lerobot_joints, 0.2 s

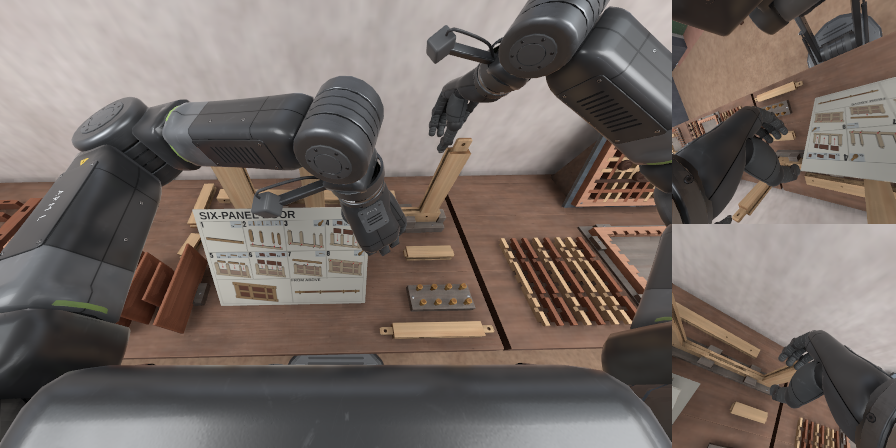R joints 89 51 -64 114 68 -96 61, 466 -212 406, -3 4 -100, 100 -6 -3, 40, tips 15 19 124, 21 74 126, 4 74 125, -13 75 122, -27 77 109. L joints 90 13 -74 122 87 -88 -48, 298 -48 343, 64 -2 -77, 68 49 55, 52, tips 15 -14 124, 21 -80 125, 4 -80 126, -12 -81 122, -27 -83 109. Torso joints 394. Base. Head 0 55. Camera 63 -3 677, 57 0 -82, 0 -100 0
{"right_j1.pos": 88.8, "right_j2.pos": 50.9, "right_j3.pos": -63.6, "right_j4.pos": 113.7, "right_j5.pos": 68.2, "right_j6.pos": -96.2, "right_j7.pos": 60.6, "right_grip.pos": 42, "right_thumb_x.pos": 14.7, "right_thumb_y.pos": 19.5, "right_thumb_z.pos": 124.4, "right_index_x.pos": 21.5, "right_index_y.pos": 74.3, "right_index_z.pos": 125.9, "right_middle_x.pos": 3.9, "right_middle_y.pos": 74.5, "right_middle_z.pos": 125.4, "right_ring_x.pos": -13.0, "right_ring_y.pos": 74.6, "right_ring_z.pos": 122.1, "right_little_x.pos": -27.3, "right_little_y.pos": 76.6, "right_little_z.pos": 109.4, "left_j1.pos": 90.1, "left_j2.pos": 12.9, "left_j3.pos": -73.9, "left_j4.pos": 122.4, "left_j5.pos": 86.9, "left_j6.pos": -88.5, "left_j7.pos": -48.0, "left_grip.pos": 54, "left_thumb_x.pos": 15.1, "left_thumb_y.pos": -13.7, "left_thumb_z.pos": 124.5, "left_index_x.pos": 20.8, "left_index_y.pos": -80.4, "left_index_z.pos": 125.3, "left_middle_x.pos": 4.4, "left_middle_y.pos": -80.3, "left_middle_z.pos": 125.5, "left_ring_x.pos": -12.4, "left_ring_y.pos": -80.6, "left_ring_z.pos": 122.0, "left_little_x.pos": -27.4, "left_little_y.pos": -82.9, "left_little_z.pos": 109.2, "t1.pos": 393.9, "forward.pos": 0.0, "left.pos": 0.0, "turn_left.pos": 0.0, "pan.pos": -0.1, "tilt.pos": 54.9}

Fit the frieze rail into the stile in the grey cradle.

{"right_j1.pos": 88.8, "right_j2.pos": 50.9, "right_j3.pos": -63.6, "right_j4.pos": 113.7, "right_j5.pos": 68.2, "right_j6.pos": -96.2, "right_j7.pos": 60.6, "right_grip.pos": 41, "right_thumb_x.pos": 14.6, "right_thumb_y.pos": 19.6, "right_thumb_z.pos": 124.4, "right_index_x.pos": 21.5, "right_index_y.pos": 74.3, "right_index_z.pos": 125.9, "right_middle_x.pos": 4.0, "right_middle_y.pos": 74.1, "right_middle_z.pos": 125.3, "right_ring_x.pos": -13.0, "right_ring_y.pos": 74.6, "right_ring_z.pos": 122.1, "right_little_x.pos": -27.2, "right_little_y.pos": 76.8, "right_little_z.pos": 109.4, "left_j1.pos": 90.0, "left_j2.pos": 12.9, "left_j3.pos": -74.0, "left_j4.pos": 122.6, "left_j5.pos": 86.8, "left_j6.pos": -88.5, "left_j7.pos": -47.9, "left_grip.pos": 54, "left_thumb_x.pos": 15.3, "left_thumb_y.pos": -13.7, "left_thumb_z.pos": 124.5, "left_index_x.pos": 20.8, "left_index_y.pos": -80.6, "left_index_z.pos": 125.3, "left_middle_x.pos": 4.3, "left_middle_y.pos": -80.2, "left_middle_z.pos": 125.5, "left_ring_x.pos": -12.5, "left_ring_y.pos": -80.4, "left_ring_z.pos": 122.0, "left_little_x.pos": -27.6, "left_little_y.pos": -83.0, "left_little_z.pos": 108.9, "t1.pos": 393.9, "forward.pos": -15.7, "left.pos": -48.5, "turn_left.pos": -1.6, "pan.pos": -0.1, "tilt.pos": 54.9}
